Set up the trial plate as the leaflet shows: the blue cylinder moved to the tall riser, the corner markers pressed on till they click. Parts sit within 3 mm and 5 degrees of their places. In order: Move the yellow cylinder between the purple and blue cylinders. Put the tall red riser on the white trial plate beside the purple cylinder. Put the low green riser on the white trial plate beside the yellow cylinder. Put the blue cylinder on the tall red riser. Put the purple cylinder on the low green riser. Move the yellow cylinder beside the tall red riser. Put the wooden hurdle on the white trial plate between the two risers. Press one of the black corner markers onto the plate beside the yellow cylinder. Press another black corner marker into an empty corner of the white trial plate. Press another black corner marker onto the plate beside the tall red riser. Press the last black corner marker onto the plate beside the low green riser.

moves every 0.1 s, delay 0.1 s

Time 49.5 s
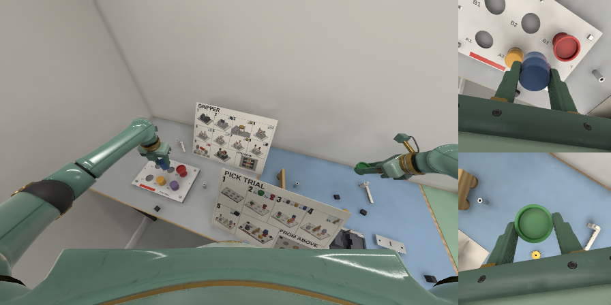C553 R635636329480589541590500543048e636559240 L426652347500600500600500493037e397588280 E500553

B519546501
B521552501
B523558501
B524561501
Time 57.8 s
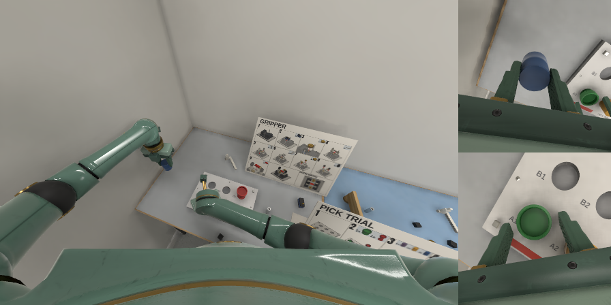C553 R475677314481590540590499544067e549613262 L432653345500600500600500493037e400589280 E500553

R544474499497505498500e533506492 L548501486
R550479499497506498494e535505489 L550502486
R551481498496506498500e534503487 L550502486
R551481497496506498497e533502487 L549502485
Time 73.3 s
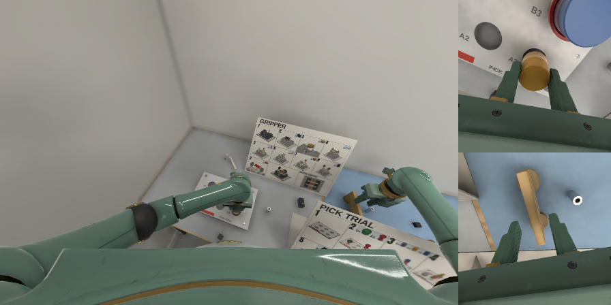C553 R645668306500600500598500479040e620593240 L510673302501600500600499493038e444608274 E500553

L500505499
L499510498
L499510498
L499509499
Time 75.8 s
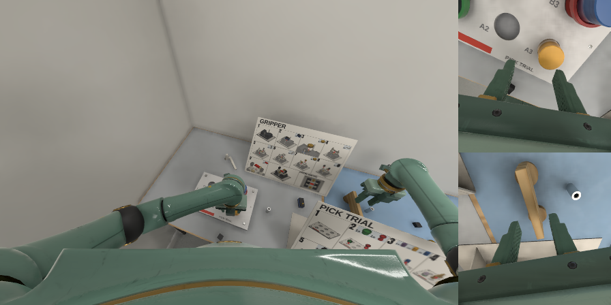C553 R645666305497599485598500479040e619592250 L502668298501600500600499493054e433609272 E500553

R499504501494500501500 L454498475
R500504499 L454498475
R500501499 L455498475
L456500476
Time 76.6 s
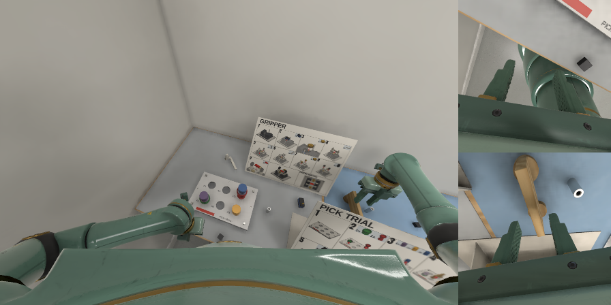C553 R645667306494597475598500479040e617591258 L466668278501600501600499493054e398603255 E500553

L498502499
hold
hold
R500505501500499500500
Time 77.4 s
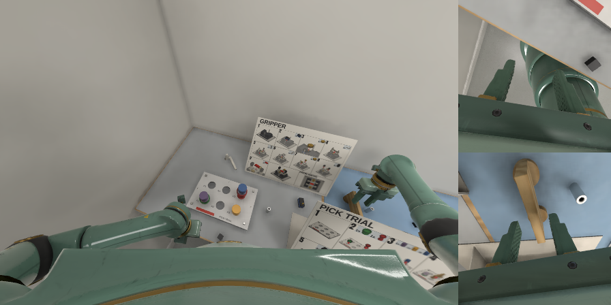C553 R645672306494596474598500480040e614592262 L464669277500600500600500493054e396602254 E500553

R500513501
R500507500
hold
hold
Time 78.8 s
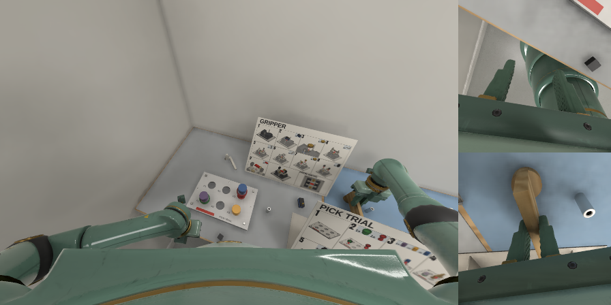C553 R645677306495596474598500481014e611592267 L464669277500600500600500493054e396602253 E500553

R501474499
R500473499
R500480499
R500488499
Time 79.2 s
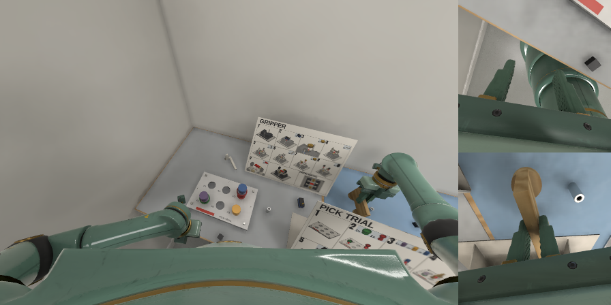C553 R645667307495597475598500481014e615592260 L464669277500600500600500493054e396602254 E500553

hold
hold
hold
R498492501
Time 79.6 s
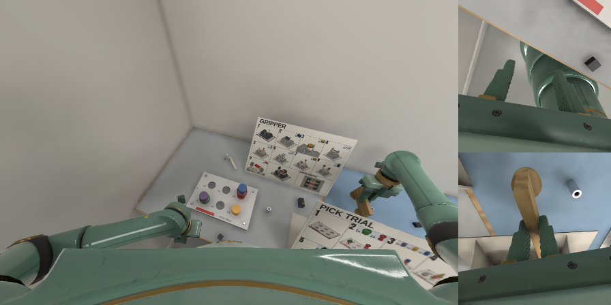C553 R645665306495596474598500481014e617591259 L464669277500600500600500493054e396602254 E500553

R495483502
R485474505
R473468509
R464467511
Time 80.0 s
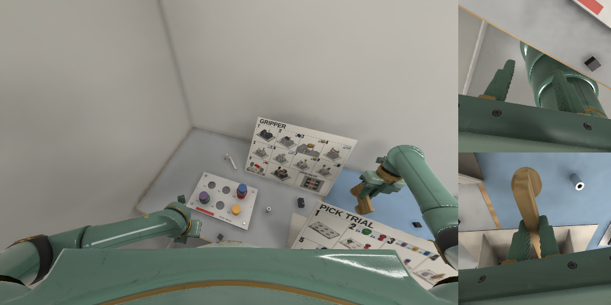C553 R640657308495597475598500480014e618590256 L464669277500600500600500493054e396602254 E500553

R460469513499501500500
R457476514
R453483515
R450490516500501501500
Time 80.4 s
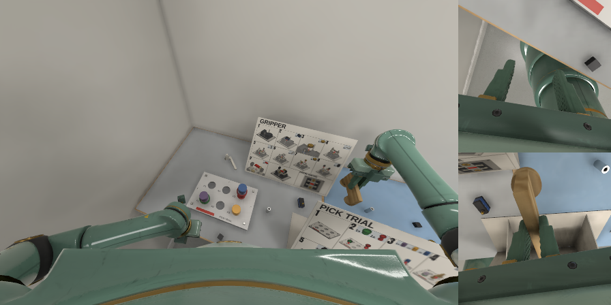C553 R622646314496597474598499480014e620589255 L464669277500600500600500493054e396602254 E500553

R449496516e486508517
R448499515500501501500e482510518
R448500514500501501500e481508519
R449500514500501500500e480507520
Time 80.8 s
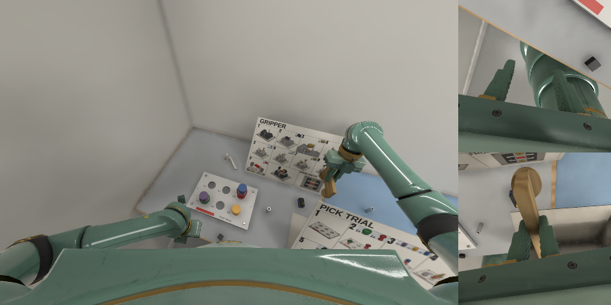C553 R600644321495597474598499478014e614592262 L464669277500600500600500493054e396602254 E500553

R449500513e479507520
R448499513500501501500e477507520
R448499512500502501500e475506519
R448500510e474505519
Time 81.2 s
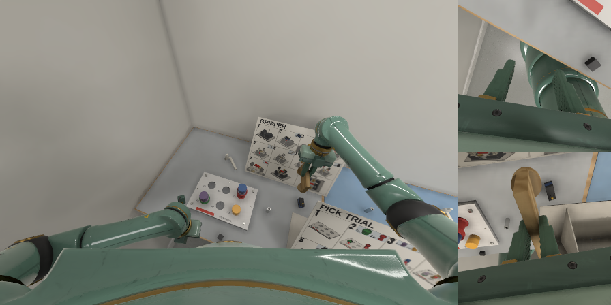C553 R578645327494596474597499477014e605595271 L464669277500600500600500493054e396602254 E500553

R448500509e472505518
R448499508501501500500e470505517
R448499507501502500500e469504516
R448500505e468503515
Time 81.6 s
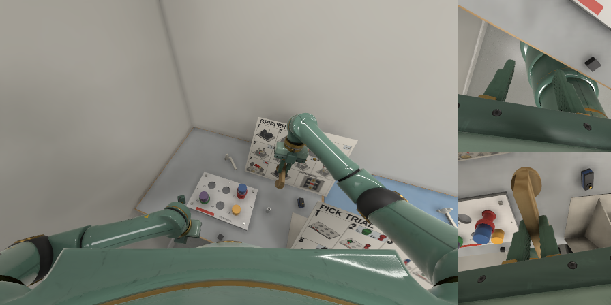C553 R555645331494597475597499475014e593597279 L464669277500600500600500493054e396602254 E500553

R447500503500501500500e466502514
R447500501500502500500e465501512
R447499499e465501509
R448500496500502501500e465501506
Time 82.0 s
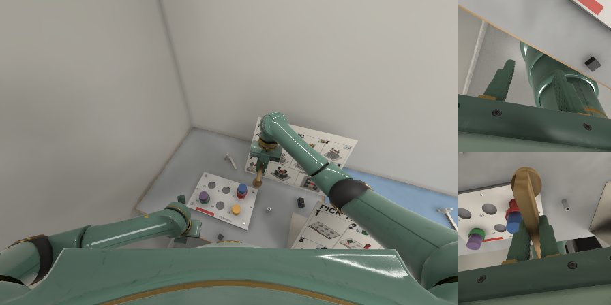C553 R532645332494597475596499472014e578597286 L464669277500600500600500493054e396602254 E500553

R449501493e466501504
R451506488501502500500e467503499
R454514485501502500500
R462526483500502500500
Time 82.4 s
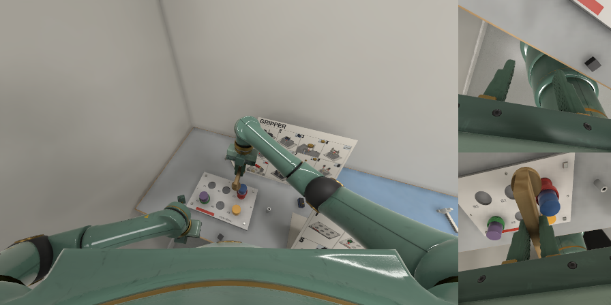C553 R510648328493597475595499470014e562598287 L464669277500600500600500493054e396602253 E500553

R470536482500502500500
R476540482
R481539483501501501500
R488531487
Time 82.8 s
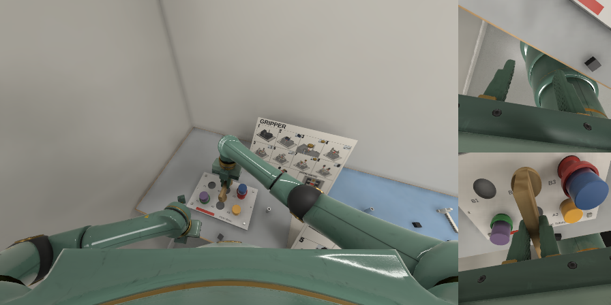C553 R497663321493597475595498468014e551601283 L464669277500600500600500493054e396602254 E500553

R495521493
R499511497
hold
hold
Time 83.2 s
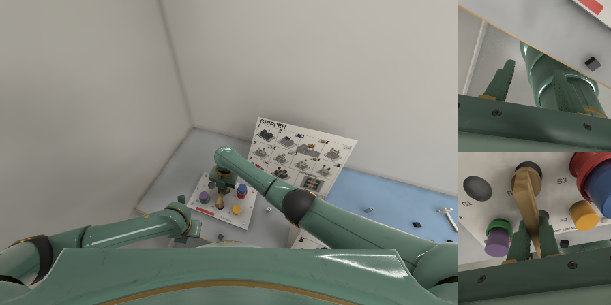C553 R495671318492597476595499467014e547602280 L464669277500600500600500493054e396602254 E500553

hold
hold
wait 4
R502505499500501500500
R503510499
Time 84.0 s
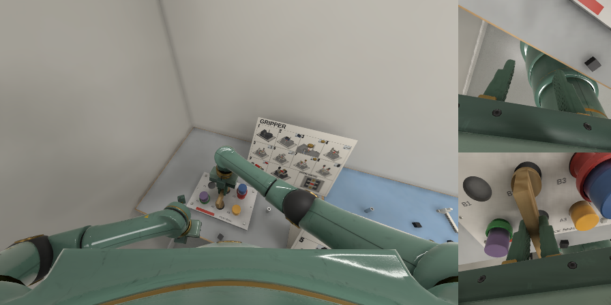C553 R495671318492597476594499467014e548602280 L464669277500600500600500493054e396602254 E500553

R502510499
R500508500
R500507500
R500507500
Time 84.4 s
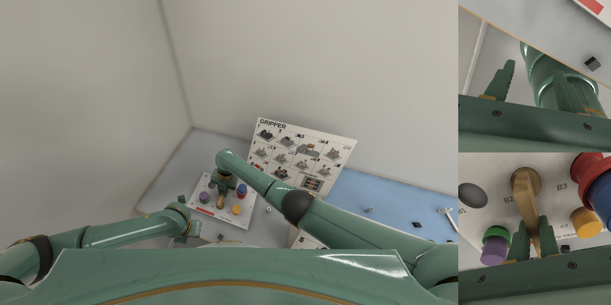C553 R496676318492597476594499467014e547602280 L464669277500600500600500493054e396602254 E500553

hold
hold
hold
R500500499500500500516
hold
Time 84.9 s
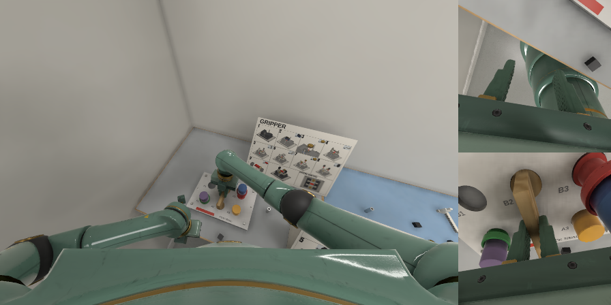C553 R496677318492597476594499467014e546602280 L464669277500600500600500493054e396602254 E500553

hold
hold
R500495500
R501487500
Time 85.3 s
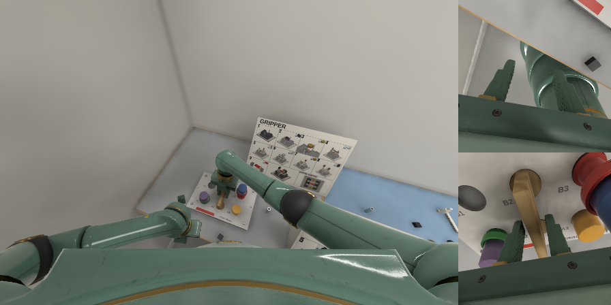C553 R496677318492597476594499467030e546602280 L464669277500600500600500493054e396602254 E500553

R506478495501500499500
R514470486502499499504
R525469478503497499500
R535474472503496499500
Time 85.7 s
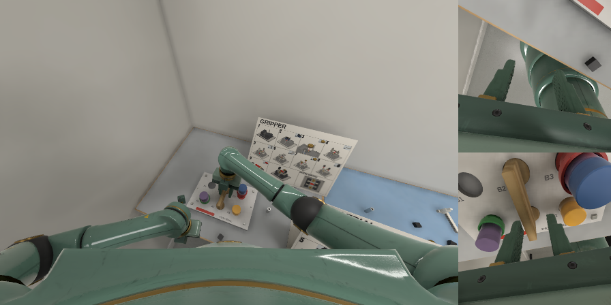C553 R500666314493597478595500468034e553606277 L464669277500600500600500493054e396602253 E500553

R540479471503495498503
R544480475504495498500
R547479481504494498504
R549478487504494498500
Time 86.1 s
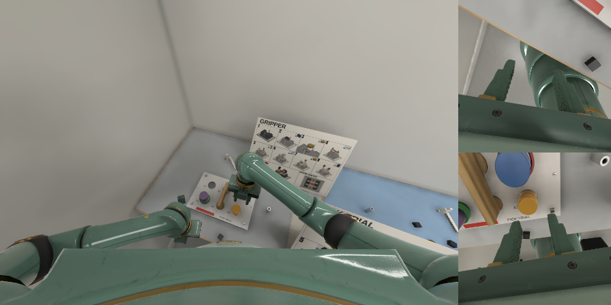C553 R517656303496599485597500474041e573611268 L464669277500600500600500493054e396602254 E500553

R549478495504494499500
R550477504504494499500
R549478512504494498500
R547478519504495498500e533483498
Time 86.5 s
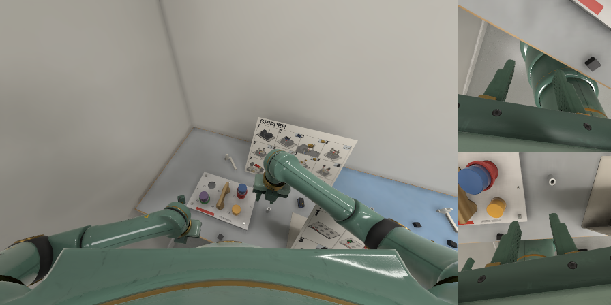C553 R538646302498600492599500483041e594606264 L464669277500600500600500493054e396602254 E500553

R544480524504495499505
R542482528504495499500
R535488526504496499500
R523498519503498500497
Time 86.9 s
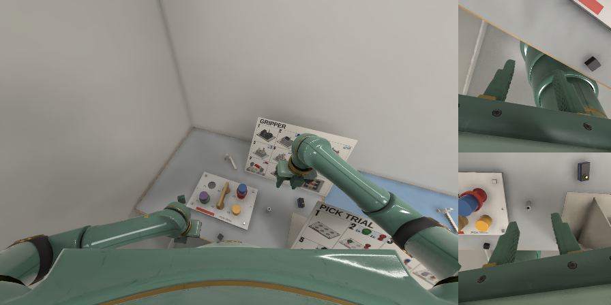C553 R557638313500600498600500491046e606598264 L464669277500600500600500493054e396602254 E500553

R512503511
R505502504
hold
hold
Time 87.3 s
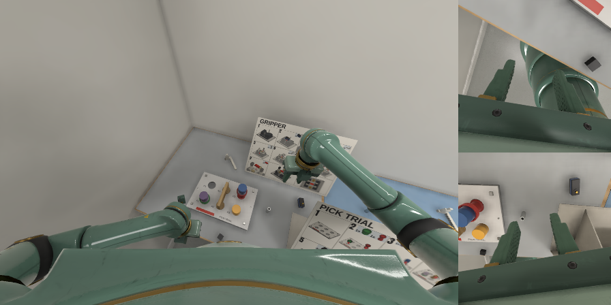C553 R562639317499600500600501492043e608597263 L464669277500600500600500493054e396602254 E500553

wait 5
R499499500
hold
hold
hold
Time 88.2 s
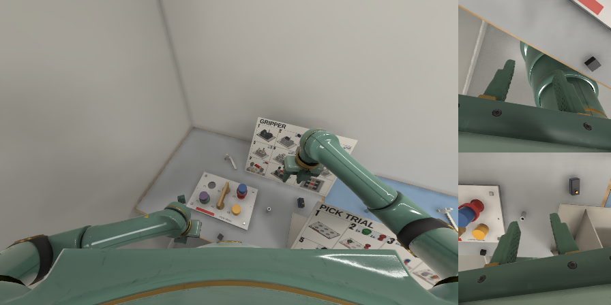C553 R561638317500600500600500492043e608597263 L464669277500600500600500493054e396602254 E500553

B500499500
B498496500
B496490500
R501500499 B494485500
B492480500
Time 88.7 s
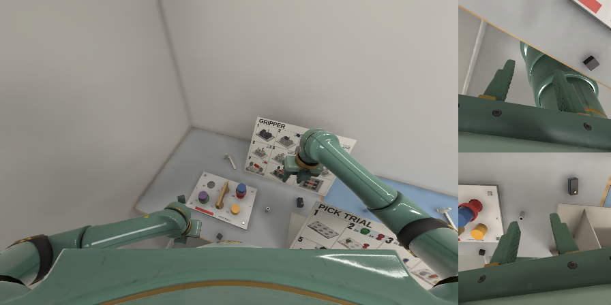C553 R562638317500600500600500492043e609597263 L464669277500600500600500493054e397602253 E500553

B491475500
B489471500
B488467500
B486463500
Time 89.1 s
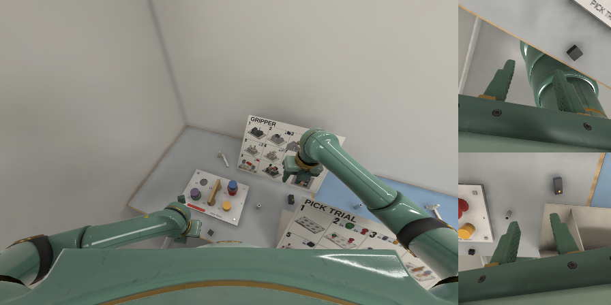C553 R561638317500600500600500492043e608597263 L464669277500600500600500493054e397602253 E500553

B485461500
B485459501
B484458501
B483457500
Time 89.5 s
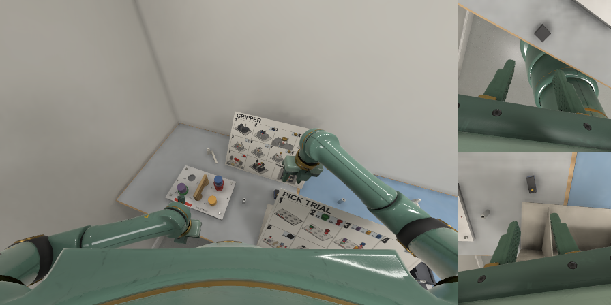C553 R561638317500600500600500492043e608597264 L464669277500600500600500493054e396602254 E500553

B483456500
B484457500
B484458500
B485460500
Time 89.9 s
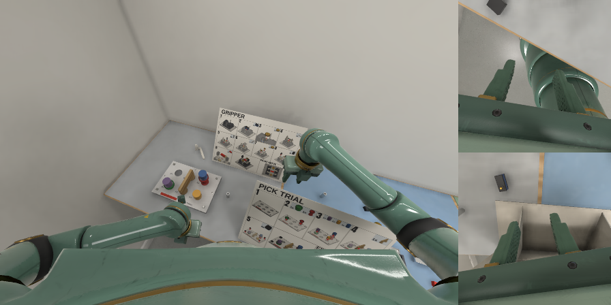C553 R561638317500600500600500492043e607597264 L464669277500600500600500493054e396602254 E500553

B486463500
B487466500
B488469500
B490473500
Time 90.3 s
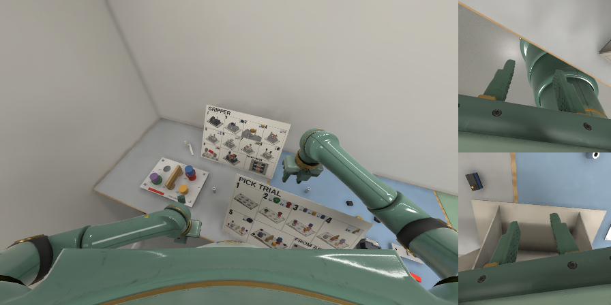C553 R561638317500600500600501492043e607597263 L464669277500600500600500493054e396602254 E500553

B492478500
B494483500
B496488500
B497494500
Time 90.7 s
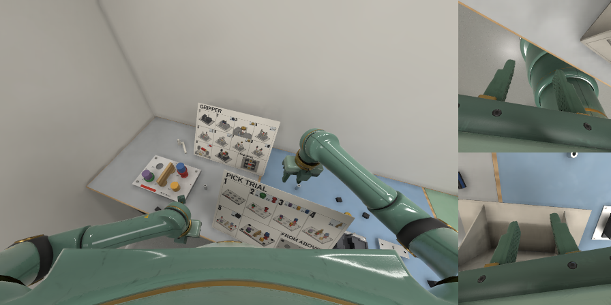C553 R561639317499600500600501492043e607597264 L464669277500600500600500493054e396602254 E500553

hold
hold
hold
hold
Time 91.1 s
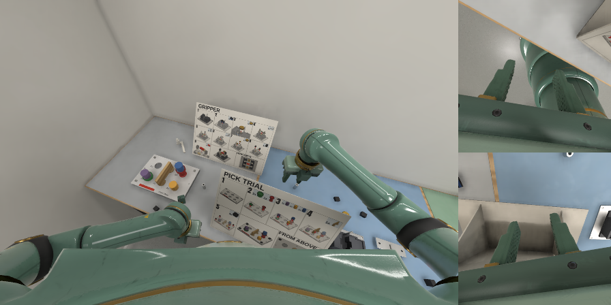C553 R561638317500600500600500492043e608597264 L464669277500600500600500493054e397602254 E500553

hold
hold
hold
R507503500
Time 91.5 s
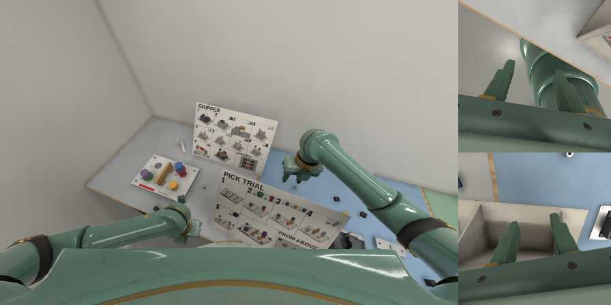C553 R561638317500600500600500492043e608597263 L464669277500600500600500493054e396602254 E500553

R516507500
R528512499
R538516499
R544519499e513498476
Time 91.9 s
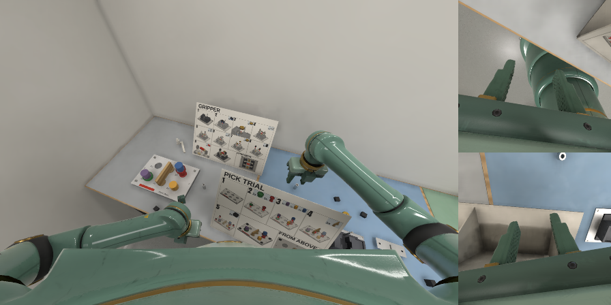C553 R568642317500600500600500492043e610597259 L464669277500600500600500493054e396602254 E500553

R547520499e511498477
R547520499
R547520499
R547521499
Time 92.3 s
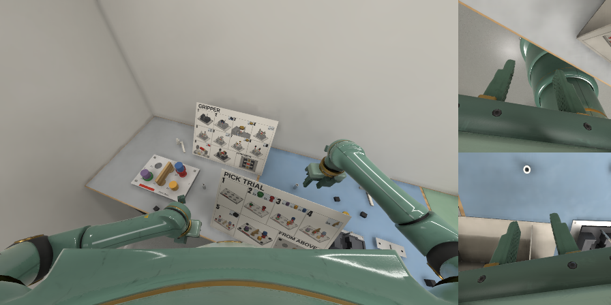C553 R588650317499600500600501492043e616595250 L464669277500600500600500493054e396602254 E500553

R547520499
R546520499
R547520499
R546521499
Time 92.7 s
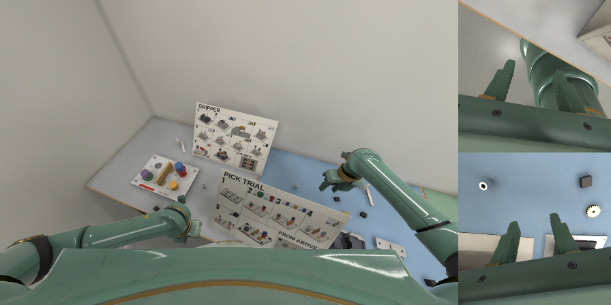C553 R609659316499600500600501492043e619593246 L464669277500600500600500493054e396602254 E500553

R545521500
R541523500501500499500
R535526500
R521523500
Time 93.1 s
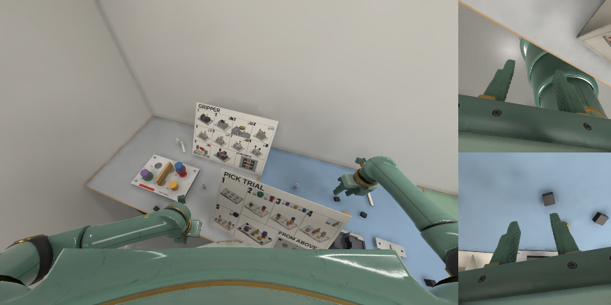C553 R628669316499600500600501492043e619593248 L464669277500600500600500493054e396602254 E500553

R508518500
R501510500
hold
hold
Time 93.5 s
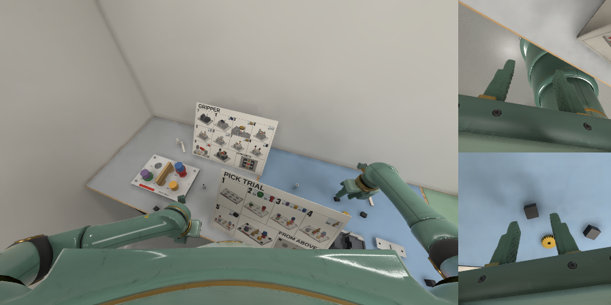C553 R635677316500600500600500492043e616595251 L464669277500600500600500493054e396602254 E500553

hold
R498504501500498500500
R497510502500497500500
R497517502500497500500
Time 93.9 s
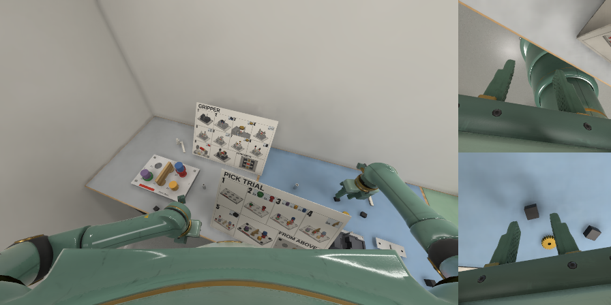C553 R634678316500600500600500494043e615595252 L464669277500600500600500493054e396602254 E500553

R498520501500497500500
R498517500
R499512500
R499506500
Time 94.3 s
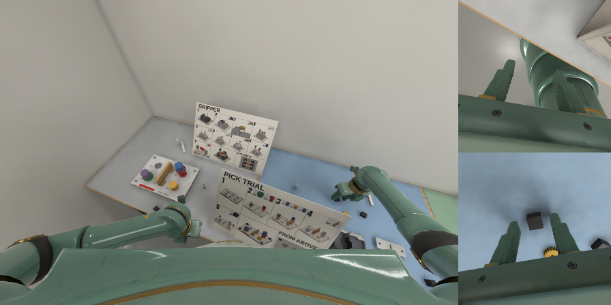C553 R633685316500600500600500497043e611597256 L464669277500600500600500493054e396602253 E500553

hold
R500500500
hold
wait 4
R501500500
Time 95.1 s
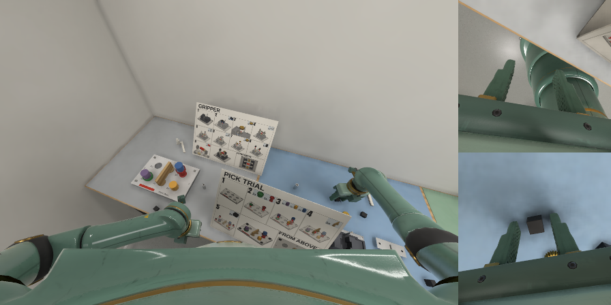C553 R633687317500600500600500497043e610598257 L464669277500600500600500493054e396602254 E500553

hold
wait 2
R500499499500500500467
hold
hold
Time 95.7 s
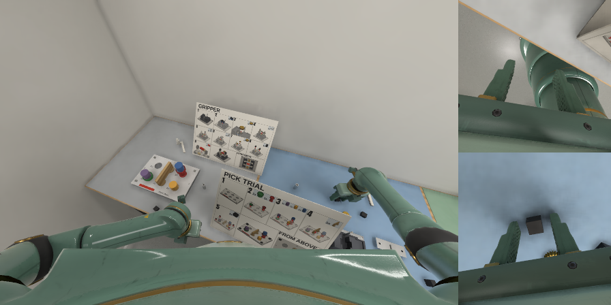C553 R634687317500600500600500497043e610598257 L464669277500600500600500493054e396602254 E500553

hold
R500500500
hold
R500497500
R500491500
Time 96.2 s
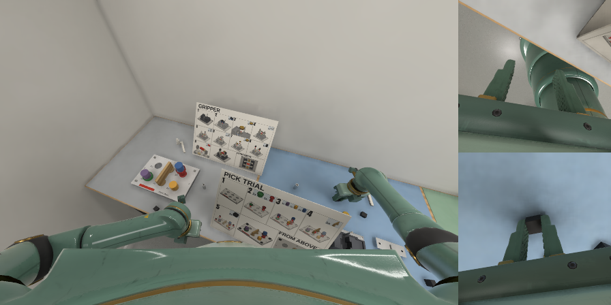C553 R634687316500600500600500497019e610598257 L464669277500600500600500493054e396602254 E500553

R500483500
R501475499
R501474499
R500480499
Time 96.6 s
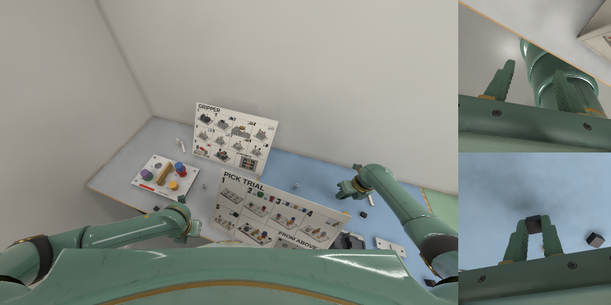C553 R634679317500600500600500497019e614596253 L464669277500600500600500493054e396602254 E500553

R500488500
hold
hold
hold
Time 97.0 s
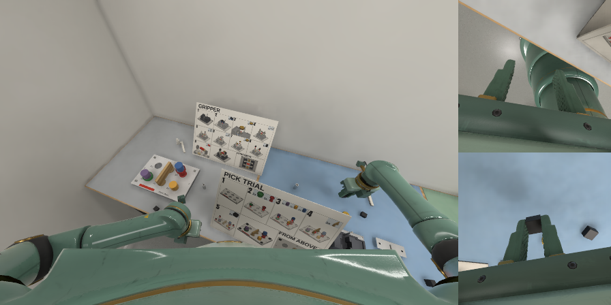C553 R634675316500600500600500497019e617594251 L464669277500600500600500493054e396602254 E500553

R500491500500501500500
R500482500500503500500
R500472499500509500500e509493491
R500467499499515500500
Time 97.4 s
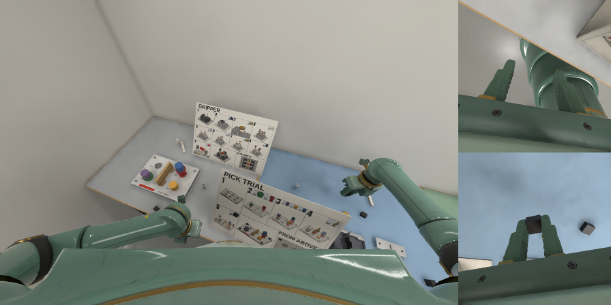C553 R634669317500600500600500493019e618593250 L464669277500600500600500493054e396602254 E500553

R501465499499517500500
R500466499499518501500
R500468500500518501500
R500472500500517501500
